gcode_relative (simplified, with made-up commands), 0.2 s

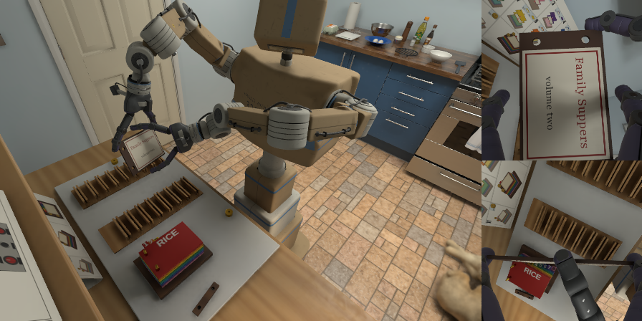R 508 -163 314, 26 -5 -96, -90 -38 -22, 126, tips 0 -85 140, 0 84 141. L 502 -138 281, 81 -53 -26, -2 -47 88, 126, tips 0 71 146, 0 -71 147. Base. Camera 743 479 786, -55 -50 -67, -70 72 4

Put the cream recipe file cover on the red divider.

T1 G91 G1 X0.6 Y-0.8 Z-1.0
T2 G91 G1 X0.2 Y-0.9 Z0.5 A0.0 B0.0 C0.0 S125.0
